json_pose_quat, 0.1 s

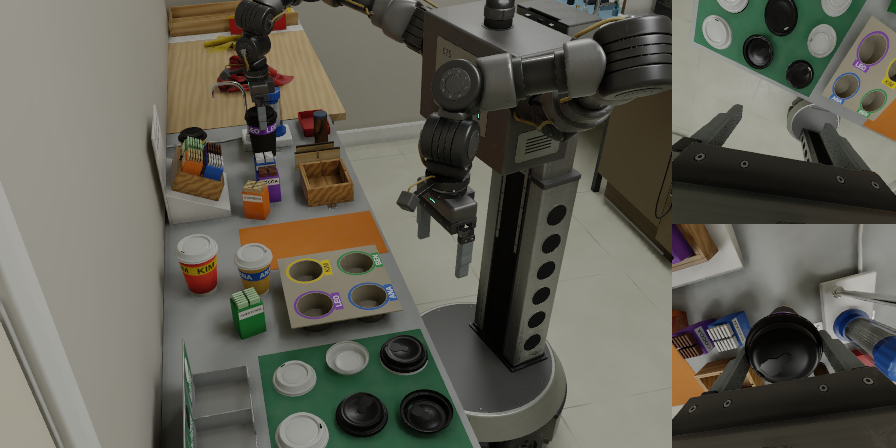R 463 -485 151, 0 0 -100, -22 -97 0, 91. L 434 415 282, 0 0 -100, 0 -100 0, 110. Base. Camera 940 1158 955, -32 -76 -57, -91 41 -3
{"right": {"position": [0.463, -0.485, 0.151], "rotation": [0.001, -0.994, 0.113, 0.001], "gripper": 0.091}, "left": {"position": [0.434, 0.415, 0.282], "rotation": [0.000, -1.000, 0.000, 0.000], "gripper": 0.110}, "base": [0.000, 0.000, 0.000]}

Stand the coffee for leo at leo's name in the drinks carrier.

{"right": {"position": [0.463, -0.485, 0.152], "gripper": 0.088}, "left": {"position": [0.434, 0.416, 0.282]}}
